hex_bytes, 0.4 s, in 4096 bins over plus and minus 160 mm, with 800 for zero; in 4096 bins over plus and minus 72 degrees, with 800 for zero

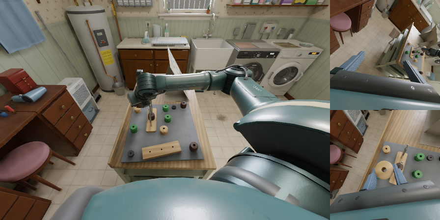R -122 374 437, -30 80 52, 86 -1 51, 42. L -523 226 -29, 0 64 77, 89 -35 29, 110. Base. Head -32 44. Camera 573, 0 70 72, 100 0 0

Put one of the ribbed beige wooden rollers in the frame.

5879A161A8B580270BAC2800800800800800800000800800800800800
